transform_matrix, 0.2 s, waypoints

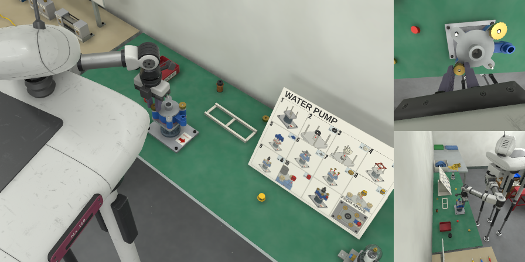R 597 60 143, -1 1 -100, -7 -100 -1, 23. Base. Camera -206 -543 1250, 55 30 -78, 47 -88 -1
matrix: 0.997 -0.075 -0.006 0.597 -0.075 -0.997 0.007 0.060 -0.007 -0.007 -1.000 0.143; gripper: 0.023
base: 0.000 0.000 0.000

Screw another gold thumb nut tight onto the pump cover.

matrix: 0.831 -0.556 -0.010 0.597 -0.556 -0.831 0.007 0.059 -0.012 0.000 -1.000 0.144; gripper: 0.018
